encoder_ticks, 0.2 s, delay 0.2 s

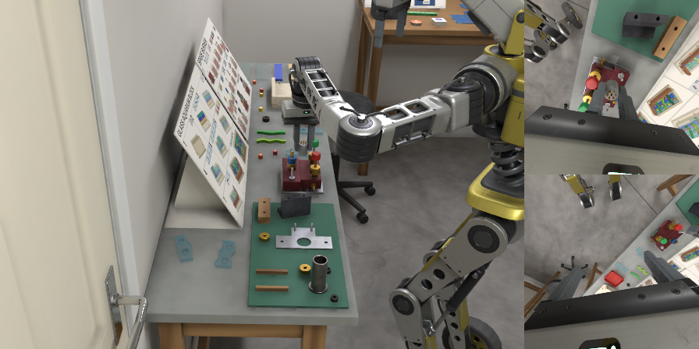R joints 132 7 -91 84 -49 98 -101, 339 36 362, 0 0 -100, 0 100 0, 110. L joints 80 73 -72 111 90 -99 -7, 393 344 141, -1 0 -100, 70 72 0, 23. Torso joints 417. Camera -366 1484 889, 53 -67 -52, -78 -62 1
3551,2130,1007,3006,1494,3158,902,110,2956,2878,1224,3307,3074,927,1968,23,417

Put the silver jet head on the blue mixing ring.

3552,2130,1008,3006,1495,3158,902,110,2963,2757,1225,3193,3042,913,1970,0,417
